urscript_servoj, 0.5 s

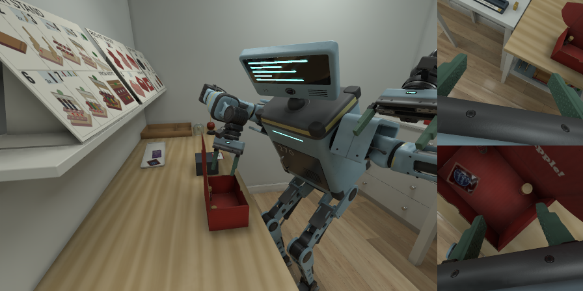R joints 149 20 -102 112 -90 72 52, 489 -12 128, 35 13 -93, 63 -77 13, 68. L joints 48 88 65 140 -66 110 49, 285 375 338, 74 0 -67, -5 -100 -4, 110. Torso joints 300. Base. Camera 812 565 478, -44 -83 -35, -88 47 -1
servoj([2.6036, 0.3573, -1.7729, 1.9588, -1.5644, 1.2548, 0.9059]) # right
rq_move(97) # right
servoj([0.8404, 1.5414, 1.1283, 2.4401, -1.1525, 1.9270, 0.8600]) # left
rq_move(0) # left
set_torso([0.300])
set_base([0.000, 0.000, 0.0000])

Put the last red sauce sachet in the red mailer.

servoj([2.6447, 0.5004, -1.7992, 2.2132, -1.6902, 1.4097, 1.3655]) # right
rq_move(95) # right
servoj([0.8390, 1.5377, 1.1270, 2.4444, -1.1544, 1.9278, 0.8609]) # left
set_torso([0.302])
